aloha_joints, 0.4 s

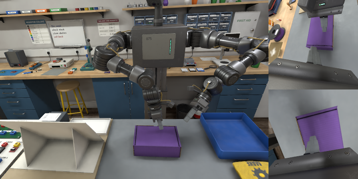R joints 90 8 -112 91 -53 -4 83, 529 -3 102, 9 26 -96, 100 -4 9, 0. L joints 91 42 -117 114 -19 -14 45, 546 120 170, 37 -61 -70, -86 5 -51, 0. Torso joints 891. Base. Camera 1164 -74 673, -88 -9 -47, -7 100 -5
[1.594, 0.741, -2.047, 1.991, -0.325, -0.247, 0.793, 0.00, 1.571, 0.147, -1.953, 1.591, -0.919, -0.068, 1.457, 0.00, 0.891, 0.000, 0.000, 0.000]

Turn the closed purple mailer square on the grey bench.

[1.683, 0.372, -2.065, 1.501, -0.698, 0.181, 1.212, 0.00, 1.614, 0.309, -1.968, 1.822, -0.935, -0.115, 1.485, 0.00, 0.892, 0.000, 0.000, 0.000]
